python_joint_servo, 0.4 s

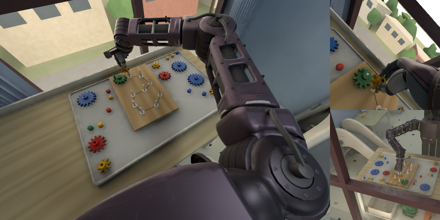R joints 95 27 -99 82 68 -57 50, 622 -46 109, 0 0 -100, 97 26 0, 15, tips 13 24 105, 21 52 106, 5 51 106, -8 35 47, -18 35 43. Torso joints 544. Base. Camera 114 -30 490, 47 -21 -86, -41 -91 0
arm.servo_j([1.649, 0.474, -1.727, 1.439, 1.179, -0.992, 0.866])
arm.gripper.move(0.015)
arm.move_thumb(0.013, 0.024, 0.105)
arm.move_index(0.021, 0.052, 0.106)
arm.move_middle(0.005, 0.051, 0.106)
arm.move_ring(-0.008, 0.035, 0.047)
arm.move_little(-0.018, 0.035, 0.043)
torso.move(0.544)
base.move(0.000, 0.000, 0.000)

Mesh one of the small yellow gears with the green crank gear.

arm.servo_j([1.631, 0.487, -1.725, 1.405, 1.178, -0.968, 0.830])
arm.gripper.move(0.000)
arm.move_thumb(0.012, 0.036, 0.102)
arm.move_index(0.020, 0.047, 0.104)
arm.move_middle(0.005, 0.044, 0.103)
arm.move_ring(-0.009, 0.036, 0.047)
